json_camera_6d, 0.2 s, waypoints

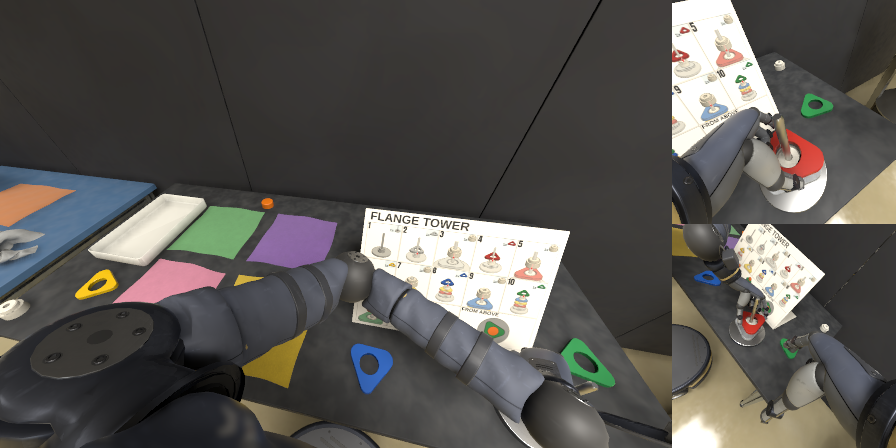R 561 311 197, -17 76 62, -25 -64 72, 96, tips 16 -12 123, 24 106 124, 7 106 125, -10 41 66, -22 39 59. L 395 309 408, 43 78 46, -40 62 -67, 57, tips 15 2 124, 14 -96 125, 7 -45 63, -10 -43 55, -22 -42 50. Base. Head 30 42. Camera 586, 0 -74 -67
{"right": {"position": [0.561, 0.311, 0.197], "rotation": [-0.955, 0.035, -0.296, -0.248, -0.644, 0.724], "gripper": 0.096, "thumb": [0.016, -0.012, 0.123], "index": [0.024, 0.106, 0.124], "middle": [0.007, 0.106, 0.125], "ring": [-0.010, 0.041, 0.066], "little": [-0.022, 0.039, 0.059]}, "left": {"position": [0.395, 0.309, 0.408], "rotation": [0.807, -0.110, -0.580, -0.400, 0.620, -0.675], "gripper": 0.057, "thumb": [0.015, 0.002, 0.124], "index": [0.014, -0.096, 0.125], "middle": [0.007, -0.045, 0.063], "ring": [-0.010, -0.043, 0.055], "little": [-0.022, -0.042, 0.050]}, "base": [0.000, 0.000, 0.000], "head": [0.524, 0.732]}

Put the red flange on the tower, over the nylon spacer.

{"right": {"position": [0.561, 0.311, 0.196], "rotation": [-0.955, 0.035, -0.296, -0.248, -0.644, 0.724], "gripper": 0.096, "thumb": [0.016, -0.013, 0.123], "index": [0.023, 0.106, 0.124], "middle": [0.007, 0.107, 0.125], "ring": [-0.010, 0.040, 0.066], "little": [-0.022, 0.039, 0.059]}, "left": {"position": [0.395, 0.310, 0.409], "rotation": [0.806, -0.111, -0.581, -0.400, 0.621, -0.674], "gripper": 0.043, "thumb": [0.016, -0.032, 0.122], "index": [0.016, -0.063, 0.125], "middle": [0.007, -0.045, 0.063], "ring": [-0.010, -0.043, 0.055], "little": [-0.022, -0.042, 0.050]}, "base": [0.000, 0.000, 0.000], "head": [0.524, 0.732]}
